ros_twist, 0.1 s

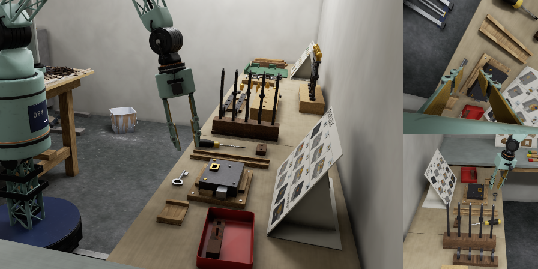R 860 -208 886, 25 -7 -97, 90 39 20, 50. Base. Camera 1168 -1349 1362, -20 91 -35, 97 23 4

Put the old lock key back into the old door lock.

twist: {linear: {x: -0.014, y: -0.160, z: -0.012}, angular: {x: 0.24, y: 0.53, z: -0.80}}
gripper: {position: 0.050}
cmd_vel: {linear: {x: 0.000, y: 0.000}, angular: {z: 0.00}}
